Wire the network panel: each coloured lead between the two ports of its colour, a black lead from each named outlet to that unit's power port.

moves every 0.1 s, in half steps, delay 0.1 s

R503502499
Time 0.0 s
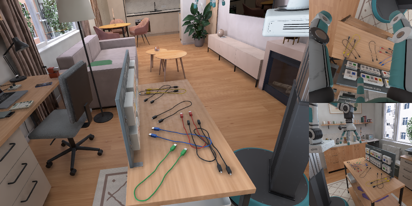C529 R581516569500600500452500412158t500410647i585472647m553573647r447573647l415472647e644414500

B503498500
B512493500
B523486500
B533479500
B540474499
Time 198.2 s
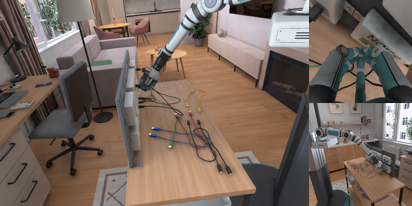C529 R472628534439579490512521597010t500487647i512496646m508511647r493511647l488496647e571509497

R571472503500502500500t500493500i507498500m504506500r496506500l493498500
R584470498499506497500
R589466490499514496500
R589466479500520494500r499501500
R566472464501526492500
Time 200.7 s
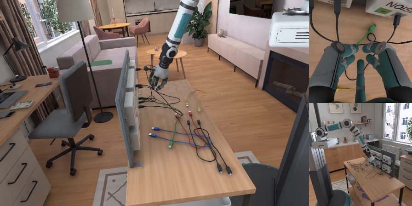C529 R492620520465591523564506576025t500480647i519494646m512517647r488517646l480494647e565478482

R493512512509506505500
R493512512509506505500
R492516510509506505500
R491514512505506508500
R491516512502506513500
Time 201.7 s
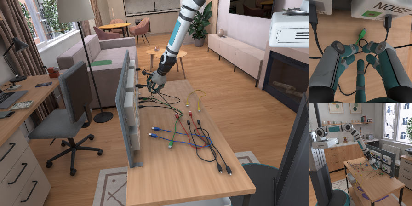C529 R486628526456583534571509570025t500480647i519494646m512517647r488517646l480494647e562490482

R497518509491504512500
hold
R500502500499500502500
hold
hold
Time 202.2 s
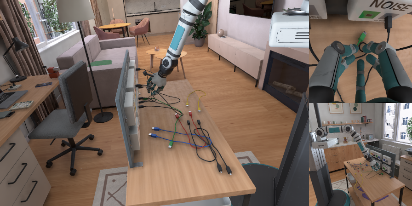C529 R485631528451581531572518567025t500480647i519494646m512517647r488517646l480494647e563494485

hold
R503500499 B501499500
R504500495 B502497500
R503500491 B502496500
R504500489 B503495500
R505500487 B504494500
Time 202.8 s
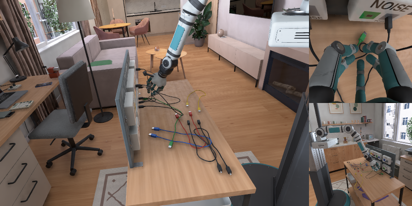C529 R485631528451581531572518567025t500480647i519494646m512517647r488517646l480494647e563494485

R504500484 B505492500
R503502480 B505491500
R504502478 B506490500
R504502476 B507490500
R503500474 B507489500
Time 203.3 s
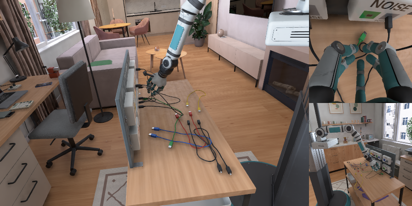C529 R485631528451581531572518567025t500480647i519494646m512517647r488517646l480494647e562492488

R504500472 B507488500
R506500470 B508487500
R506500470 B509486500
R503500469 B509486500
R503502469 B509486500
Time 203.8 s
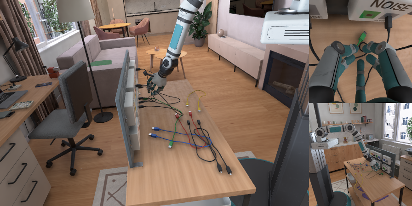C529 R485631528451581532572518567025t500480647i519494646m512517647r488517646l480494647e559490491

R505500468 B508486500
R506500466 B508486500
R505500468 B508487500
R505502470 B509487500
R504502472 B509487500
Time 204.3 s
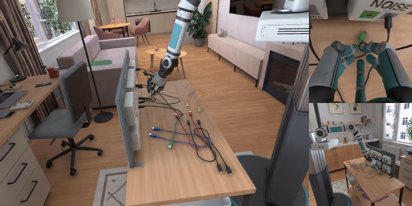C529 R485631528450581532572518567025t500480647i519494646m512517647r488517646l480494647e557489495

R503502474 B508487500
R503500474 B507488500
R505500474 B507489500
R504500476 B506490500
R504500478 B505491500
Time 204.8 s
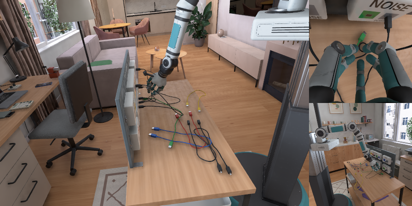C529 R485631528451581532572518567025t500480647i519494646m512517647r488517646l480494647e556488498

R504500482 B505492500
R504500484 B505493500
R502502488 B504494500
R503500491 B503495500
R505500493 B502497500
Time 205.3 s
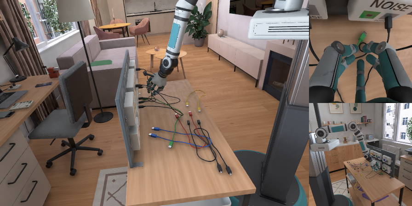C529 R485631528451581531572518567025t500480647i519494646m512517647r488517646l480494647e555487500

hold
hold
hold
hold
hold
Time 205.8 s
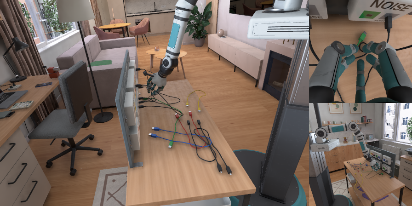C529 R485631528451581532572518567025t500480647i519494646m512517647r488517646l480494647e554487500

R488510510
R472522518501498503500
R464532523501496503500
R467536522501496503500
R472536518501496503500
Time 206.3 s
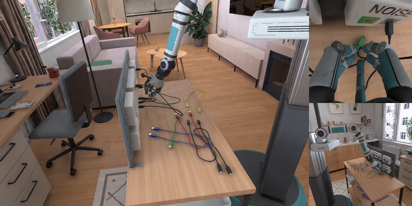C529 R480635531450580531571518568025t500480647i519494646m512517647r488517646l480494647e554494502

R483534513501496503500
R490528509
R496522505t500502500i499500500m499499500r501499500l502501500
R502514501499500502500t500506500i496501500m497496500r503496500l506502500
R504508499
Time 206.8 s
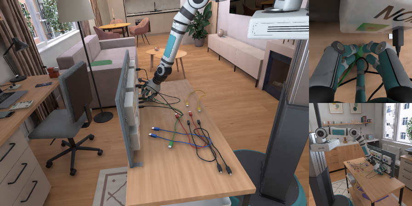C529 R475644534448580531569518570024t500480647i519494646m512517647r488517646l481494647e554505503

Ri495502500m497496500r503496500
R504504501t500504498i495502498m497496498r502496498l506502497
R504502501t500504498i495502498m497496498r503495498l506502497
R504500501i496501498m497496498
R504496499r501496498
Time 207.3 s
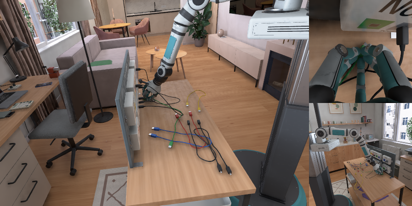C529 R475645534447579531569519570011t500487646i513496645m508511646r493513646l487495646e554506503

R506494500m499498499l504503498
R507492498
R507490498m499499499
R510486497
R514480497
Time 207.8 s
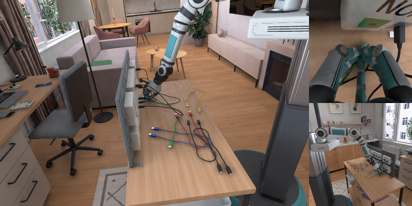C529 R476643533447579531569519570009t500488645i512496645m507510645r493512646l488495646e554503503

R519472494
R520468492
R515478495
hold
hold
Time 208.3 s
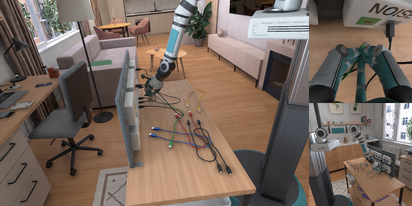C529 R480636532447579531569519570009t500488645i512496645m507510645r493512646l488495646e554495503

hold
hold
R510496502499490504500
R516492502498480510500
R516490504498476512500
R514490503495472513500
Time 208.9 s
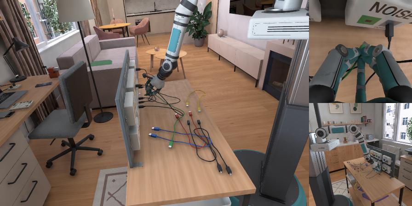C529 R481636532444578528565520573009t500488645i512496645m507510645r493512646l488495646e555493505

R511490506495470513500
R509490505497470514500
R506490506497470514500
R506490506496470516500
R503490510496470516500
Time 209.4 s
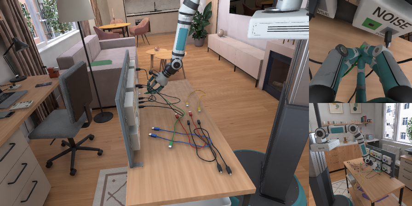C529 R483632532429570507538530588009t500488645i512496645m507510645r493512646l488495646e558493516

R501492509495470513500
R497492509495470513500
R495492509497470514500
R490490509498474512500
R486490510497482508500
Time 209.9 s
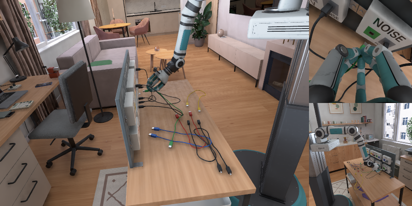C529 R482629534422560484508536593009t500488645i512496645m507510645r493512646l488495646e563498526

R486492510498490506500
hold
hold
hold
hold
R495502496511500506500
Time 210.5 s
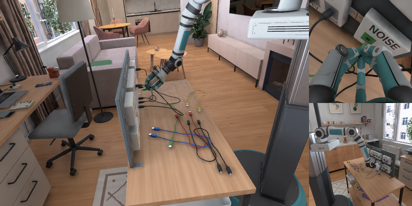C529 R479628535421557476498537593009t500488645i512496645m507510645r493512646l488495646e565500529

R488502493517502511500
R489504494512502509500
R492504497505500504500
R494504500
R496504501
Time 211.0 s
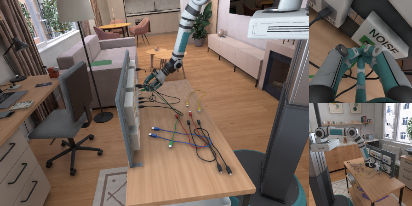C529 R476628534418554481497529596009t500488645i512496645m507510645r493512646l488495646e563502526

R494504500
R494502500
hold
hold
R500500500
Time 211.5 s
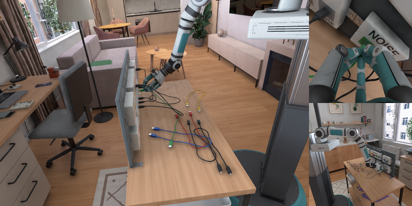C529 R475629534418554481497529596009t500488645i512496645m507510645r493512646l488495646e563503526

R498500499499502502500
R498498499501508509500
R498498499500514517500
R499498497501516522500
R498498499501516520500
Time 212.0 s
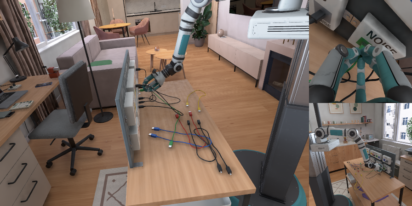C529 R474628534413548487502529596009t500488645i512496645m507510645r493512646l488495646e563504525

R494498500502512513500
R491500501
R489498502
R487498502
R487498500
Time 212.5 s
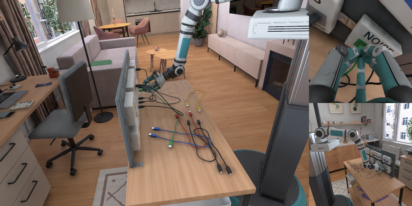C529 R474628534409542493506528596009t500488645i512496645m507510645r493512645l488495646e562507523

R485496501
R482494502
R478494503
R476494502
R476492502
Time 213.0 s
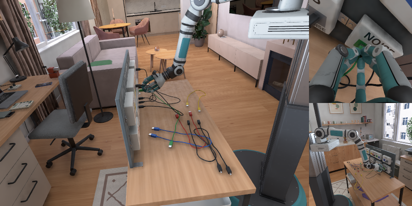C529 R473628534410542493506528596009t500488645i512496645m507510645r492512645l487495646e561508522

R478494501
hold
hold
hold
Rl505502498
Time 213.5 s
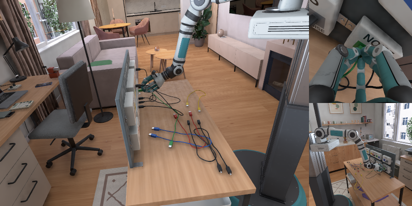C529 R472628534410543493506528596010t500488645i512496645m507510645r492513646l487495646e561508522

hold
R485494501
R489496502
R495496502
R499496504
R501498503
R506498502
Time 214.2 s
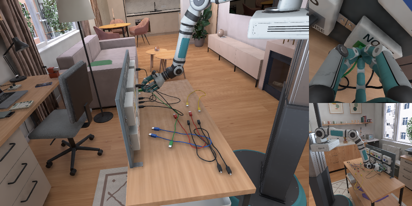C529 R472628534409542493506528596010t500488645i512496645m507510645r492513646l486495646e561508522

R508496501i500500499r501497499l504502498
R510494502t500497500i503499500m502502500r499500499l499501499
R508494501t500493501i506498501m504506501r496503501l494499500
R506494502t500491501i507498502m505507502r496505501l493498501
R508490501t500494501
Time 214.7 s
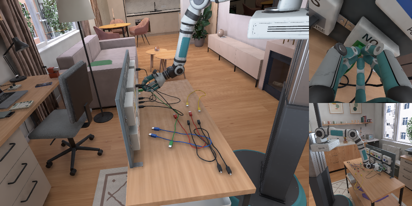C529 R473627534409541494506528596013t500486645i514495645m508511645r492512645l487496645e561506523

R515482501
R525476503
R535472504
R547472504
R556474505
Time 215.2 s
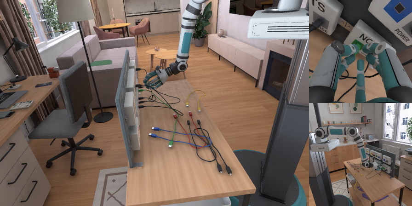C529 R479621535409541494506528596024t500480647i519494647m512516647r488516646l481494647e562500524

R556478505
R549484505
R535492502
hold
hold
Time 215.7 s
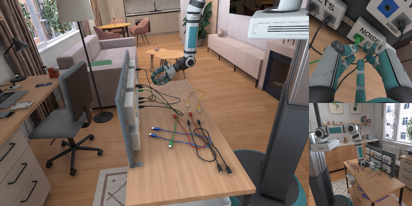C529 R491616536409541494506528596024t500480647i519494647m512517647r488516646l481494647e565492529

hold
hold
R515482505
R526462510
R527440518
